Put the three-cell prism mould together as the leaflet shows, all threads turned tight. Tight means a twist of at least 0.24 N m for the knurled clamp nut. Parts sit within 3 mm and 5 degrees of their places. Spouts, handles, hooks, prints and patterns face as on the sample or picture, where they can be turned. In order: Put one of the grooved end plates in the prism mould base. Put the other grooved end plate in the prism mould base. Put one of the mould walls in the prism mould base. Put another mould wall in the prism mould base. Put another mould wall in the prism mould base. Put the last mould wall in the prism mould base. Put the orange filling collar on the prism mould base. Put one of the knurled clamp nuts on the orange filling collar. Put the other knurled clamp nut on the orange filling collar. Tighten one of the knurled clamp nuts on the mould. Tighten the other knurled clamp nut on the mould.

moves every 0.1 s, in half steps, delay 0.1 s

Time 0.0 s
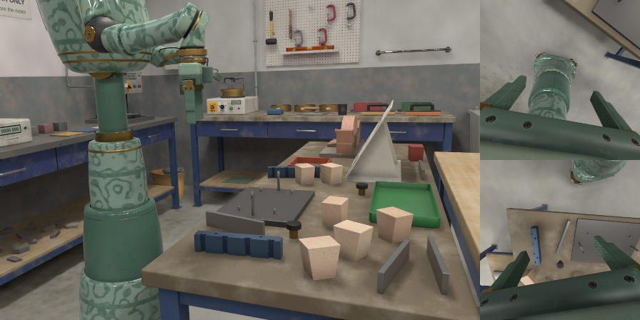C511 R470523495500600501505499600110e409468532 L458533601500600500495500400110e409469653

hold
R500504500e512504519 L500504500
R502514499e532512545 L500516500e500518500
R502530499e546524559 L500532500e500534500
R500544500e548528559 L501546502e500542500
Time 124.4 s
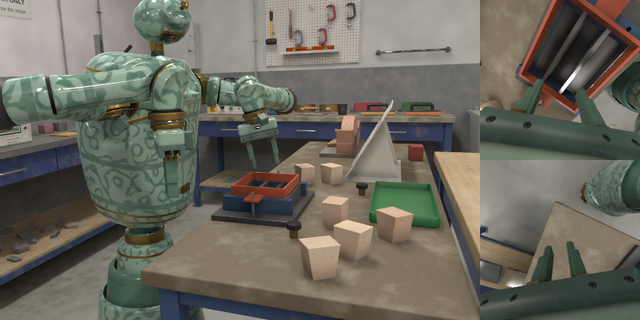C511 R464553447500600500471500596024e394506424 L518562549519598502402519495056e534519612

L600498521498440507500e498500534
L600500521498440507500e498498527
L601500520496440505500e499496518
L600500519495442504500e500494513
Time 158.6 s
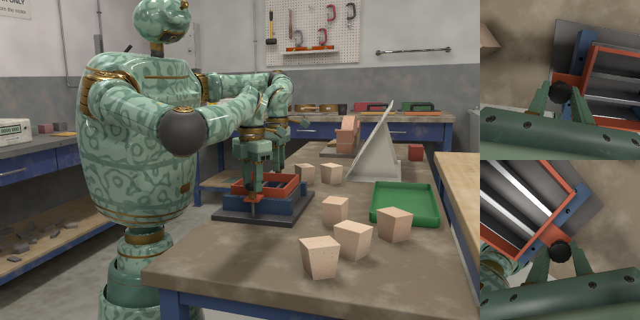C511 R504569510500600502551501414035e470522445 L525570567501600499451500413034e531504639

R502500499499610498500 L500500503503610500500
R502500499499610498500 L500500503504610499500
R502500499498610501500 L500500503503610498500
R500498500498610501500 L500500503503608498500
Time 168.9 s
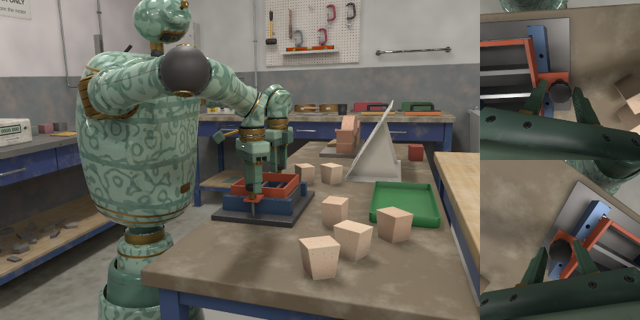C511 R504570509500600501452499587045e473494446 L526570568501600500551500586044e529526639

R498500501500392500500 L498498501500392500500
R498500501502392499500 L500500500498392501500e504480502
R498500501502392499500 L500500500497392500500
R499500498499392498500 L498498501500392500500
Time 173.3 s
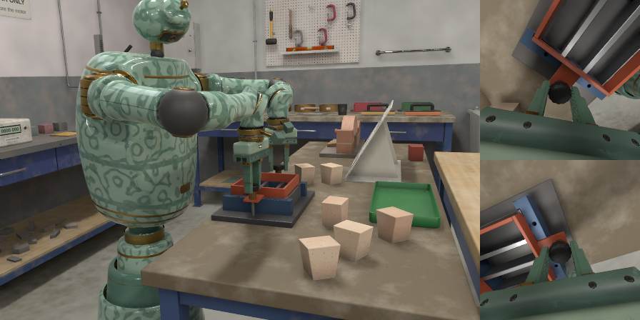C511 R504570509500600501444501417035e471512444 L525570567499600500400499504034e531512639

R500498500500610500500 L501500502500610497500
R501498502500610500500 L501500502500610497500
R501498502501612502500 L501500502500610497500
R501498502501610502500e502476503 L501500502500610497500
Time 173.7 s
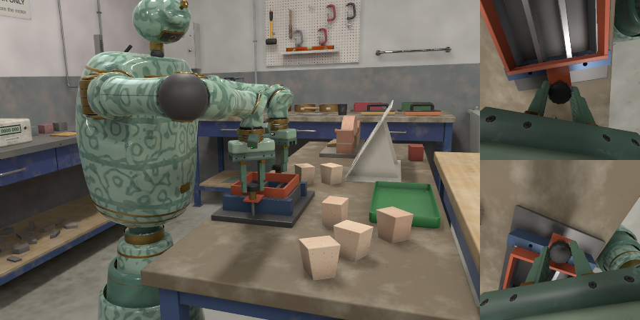C511 R504570509501600501402501482035e472505444 L525570567500600500434500575034e530517639

R503498500498610501500 L501500502500610500500
R503498500500610503500 L503500500500610500500e494532499
R503498500501610502500 L503500500500608500500
R503498500501610502500 L503500500502608499500
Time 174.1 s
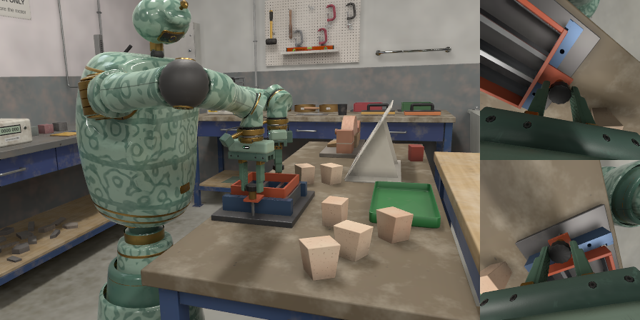C511 R504570509501600501419500559035e472499445 L525570568500600500510500600034e529522639

R503498500501610502500 L502500499502610499500
R504498499501602502510 L502500499502602499510
R504498499502566499500 L502500499502564499500
L500500500502524499500
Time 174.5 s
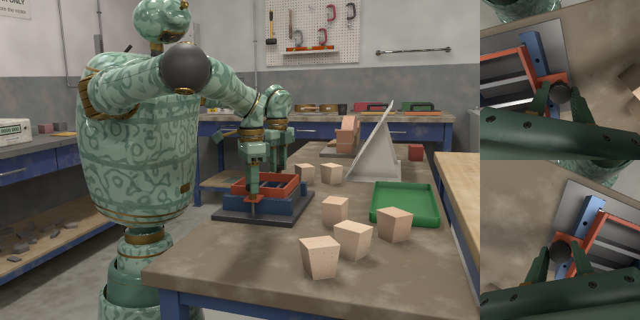C511 R504570509500600500485500599045e473493447 L525570568500600500577500563042e528528639

hold
hold
hold
hold
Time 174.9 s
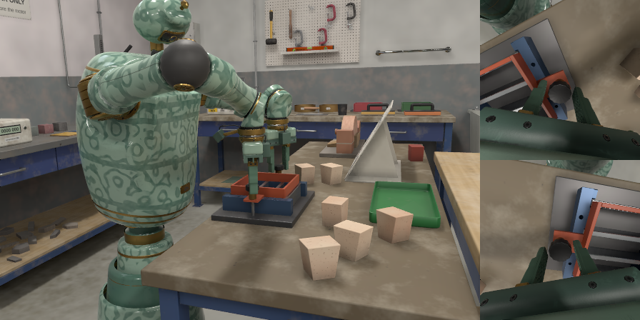C511 R504570509501600501496499600045e473492447 L525571568501600500584499555044e528528638

R498498501500466500500 L500498500500478500500
R498498501500432500500 L500498500498456501500e500496500
R498500501500418500500 L499500498498446501500
R500500500500422500500 L497500500499448498500
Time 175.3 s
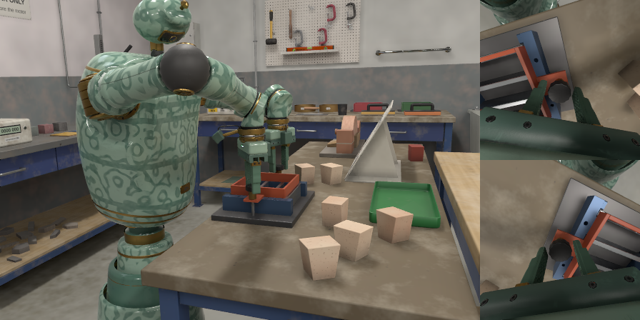C511 R504570509500600501458499591045e473495446 L525571568500600500567500574044e528527638

R500500500500450500500 L498498501499468498500
L498498501500488500500
hold
R498498501500500500484 L500500500500502500484
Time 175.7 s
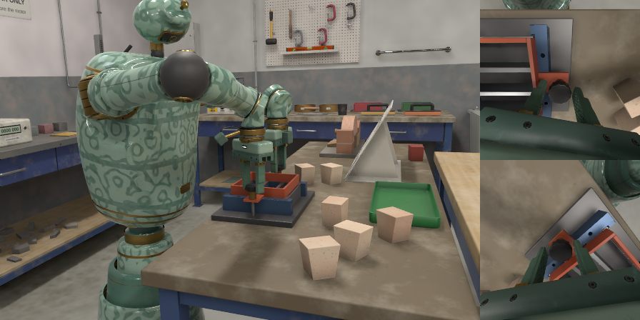C511 R504570509500600501439499579045e473497445 L525571568501600500555500584044e529526639

hold
L500498500500500500500
hold
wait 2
R500498497499536498490 L500498500500536500490
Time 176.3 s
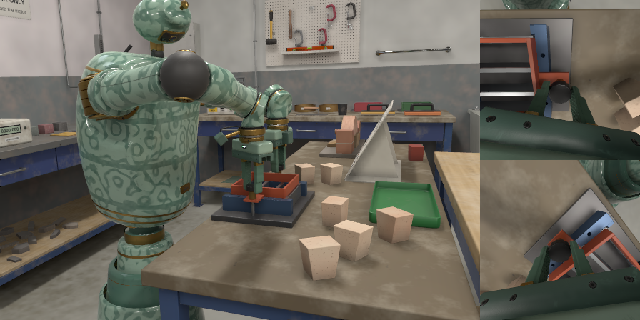C511 R504570510500600501438499579035e473497445 L525571568500600500555500583034e529526639

R500498497499570498500 L500498500502570499500
R502498499500572500500 L500498500502572499500
R502498499498562501500 L500498500502560499500
R502498499498556501500e503486508 L500498500502554499500
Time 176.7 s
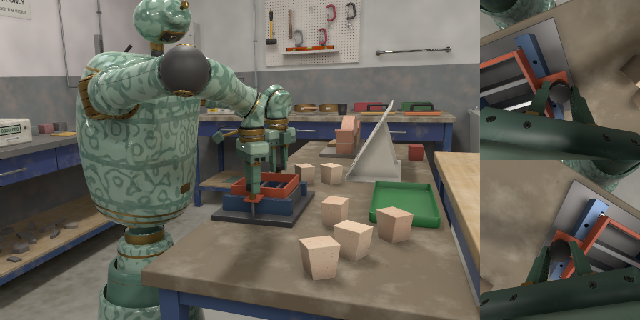C511 R504570510500600502471499596034e473494446 L525571568500600500582500557034e528528638

R502498499499556498500 L500498500502554499500
R502498499499556498500 L500498500502554499500e496518495
R502498499500552500500 L500498500502550499500
R502498499500534500500 L500498500502534499500
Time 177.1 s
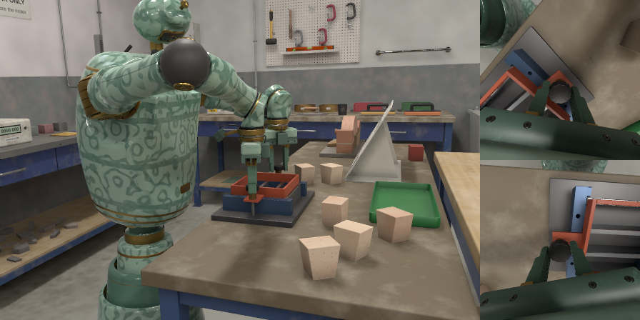C511 R504570510500600502510498599034e473491447 L525571568500600500598500521034e527532638

hold
hold
R502498499499506498514 L500498500499504498514
hold
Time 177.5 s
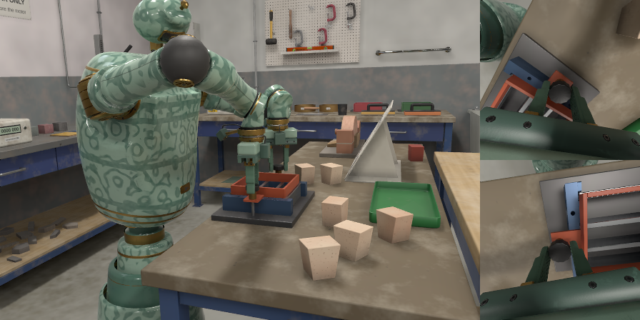C511 R504570510500600502524499597034e473490447 L525571568500600500600500508034e527533637

L498500501502502499500
hold
R498494501 L498494501
R498472501 L498472501
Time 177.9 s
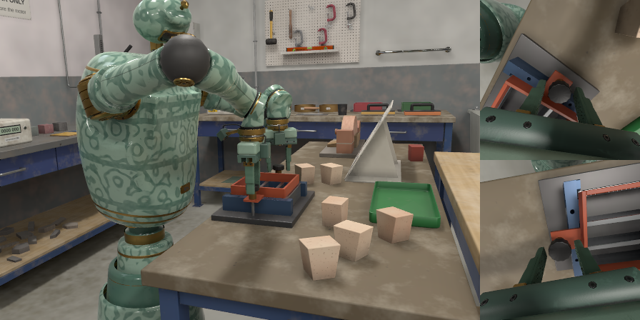C511 R504570509501600501526499597048e473489448 L525571568501600500600499506048e527533637

R498444501 L500444500
R498416501 L500416500
R498402501 L498402501
R498412501 L498412501
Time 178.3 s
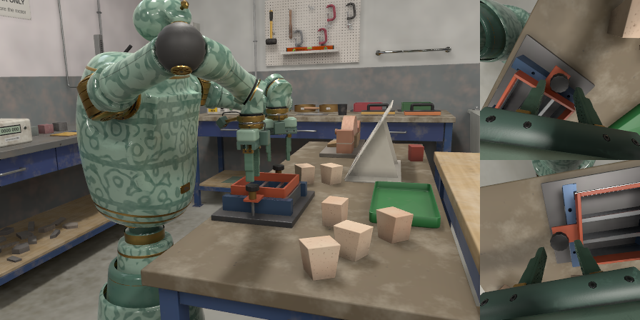C511 R504559509501600501526499597048e470482448 L526560568501600500600499506048e530523637

R498434501 L497436500
R500466500 L499466498
R500488500 L500488500
hold
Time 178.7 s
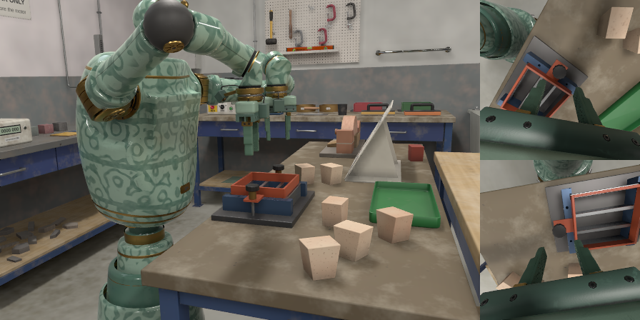C511 R504545509501600501526499597048e466474448 L525546568501600500600499506048e532511636

hold
hold
hold
hold
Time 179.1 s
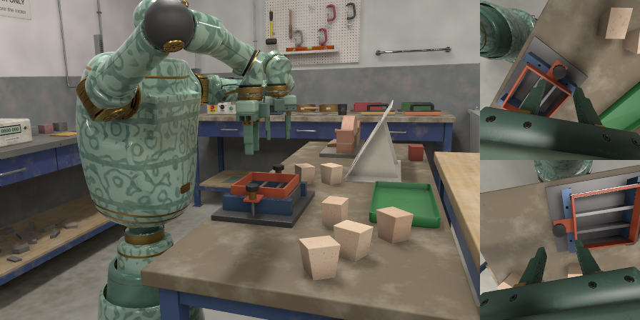C511 R504545509501600501526499597048e466474448 L525546568501600500600499506048e532511636

hold
hold
hold
hold
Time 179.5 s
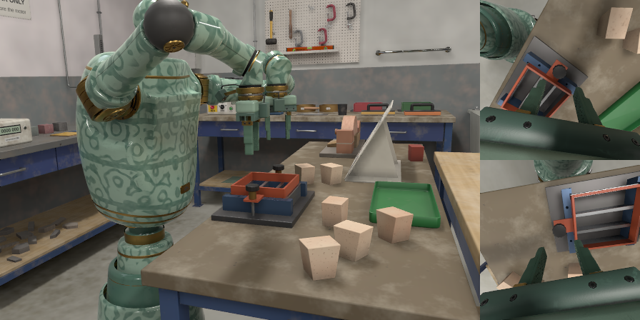C511 R504545509501600501526499597048e466474448 L525546568501600500600499506048e532511636

done
